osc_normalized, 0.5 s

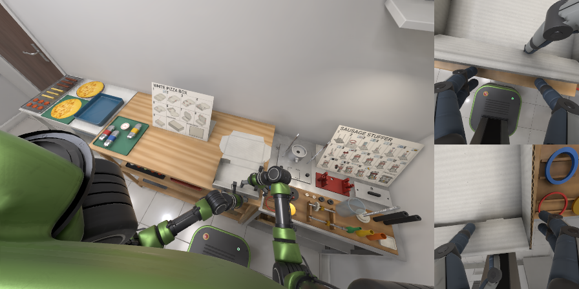R 418 -76 879, -2 -3 -100, 1 -100 3, 109, tips 0 -64 145, 12 62 147, -12 62 146. L 356 12 863, 44 3 -90, 12 -99 3, 97, tips 0 58 146, 12 -57 147, -12 -57 147. Base. Camera 98 23 1737, 52 17 -84, 32 -95 0

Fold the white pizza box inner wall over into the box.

[-0.119, -0.007, -0.046, -0.001, 0.175, -0.212, -0.68, 0.000, 0.008, 0.000, 0.000, 0.000, 0.000, 0.000, 0.000, 0.000, 0.026, 0.001, -0.003, 0.000, 0.000, 0.000, -0.54, 0.000, 0.000, 0.000, 0.000, 0.000, 0.000, 0.000, 0.000, 0.000, 0.000, 0.000, 0.000]
